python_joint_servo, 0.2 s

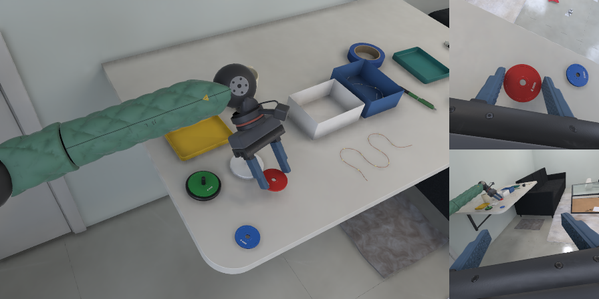R joints 20 18 -15 141 -119 64 -10, 582 -14 241, 44 90 -7, 90 -44 2, 110. L joints 31 65 0 54 -88 84 -67, 740 949 58, 55 -40 -73, -59 -81 0, 58. Torso joints 568. Camera 707 441 686, -10 66 -75, 98 21 5
right.servo_j([0.350, 0.307, -0.254, 2.462, -2.070, 1.119, -0.172])
right.gripper.move(0.110)
left.servo_j([0.545, 1.134, -0.004, 0.938, -1.537, 1.471, -1.169])
left.gripper.move(0.058)
torso.move(0.568)

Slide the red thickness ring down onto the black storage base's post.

right.servo_j([0.350, 0.307, -0.254, 2.461, -2.071, 1.120, -0.171])
left.servo_j([0.410, 1.142, 0.153, 1.016, -1.545, 1.508, -1.145])
left.gripper.move(0.048)
